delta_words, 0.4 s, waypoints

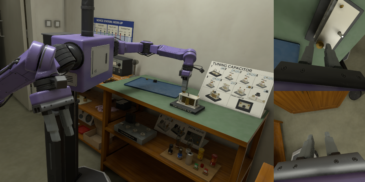R -173 311 498, 33 91 -26, -60 -1 -80, 31. L 344 397 1293, 0 100 0, -41 0 -91, 31. Base. Camera 511, 3 32 95, 100 -9 0

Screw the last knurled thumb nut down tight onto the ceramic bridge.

R left 1 tipaway 0 L left 40 up 30 away 70 ccw 13 open 1 B500500500
